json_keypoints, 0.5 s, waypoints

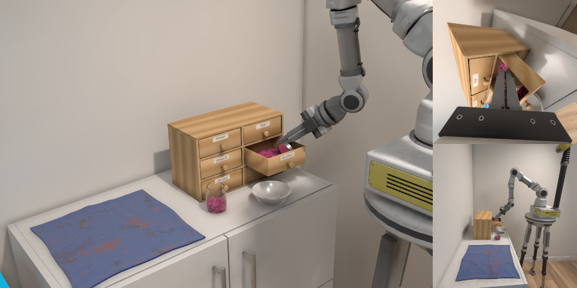R 506 -24 122, 72 30 -62, -60 -17 -78, 2. Camera -443 902 662, 75 -54 -38, -60 -80 -5
{"arm": {"points": [418.7, -59.6, 196.8, 512.2, -22.0, 130.7, 499.1, -25.8, 113.6]}}

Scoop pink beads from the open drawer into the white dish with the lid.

{"arm": {"points": [420.7, -9.1, 203.9, 512.4, -8.6, 125.8, 500.1, -19.0, 113.9]}}
